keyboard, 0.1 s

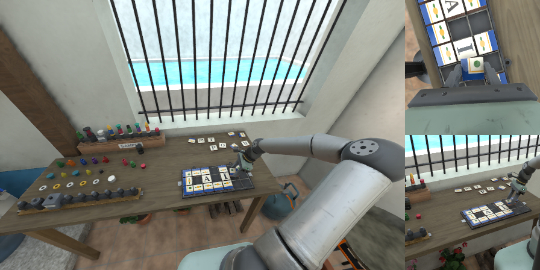R 185 651 480, -42 91 2, 5 0 100, 49. Camera 703, 0 63 78, 100 0 0

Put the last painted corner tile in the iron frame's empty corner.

> d17 f2 s14 q3 x11
